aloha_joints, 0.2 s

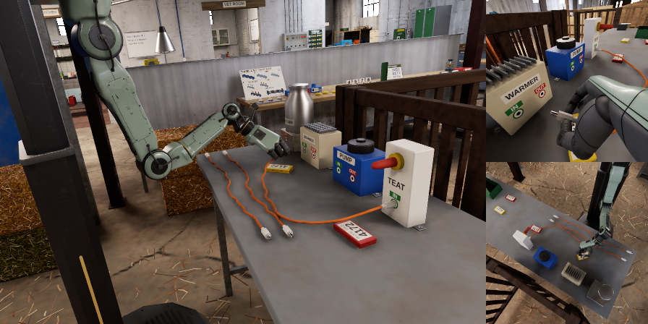R joints -1 7 107 -36 -81 101, 649 -105 64, 61 4 -79, -1 -100 -6, 3, tips 22 39 128, 25 69 131, 8 54 76, -14 52 67. Torso joints 680. Base. Camera -130 -1015 482, 51 79 -34, 82 -57 -9
[-0.025, 0.127, 1.866, -0.631, -1.421, 1.760, 0.03, 0.022, 0.039, 0.128, 0.025, 0.069, 0.131, 0.008, 0.054, 0.076, -0.014, 0.052, 0.067, 0.680, 0.000, 0.000, 0.000]

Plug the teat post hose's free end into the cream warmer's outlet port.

[-0.032, 0.224, 1.758, -0.703, -1.563, 1.809, 0.00, 0.025, 0.055, 0.121, 0.027, 0.056, 0.123, 0.008, 0.054, 0.076, -0.014, 0.052, 0.067, 0.680, 0.000, 0.000, 0.000]
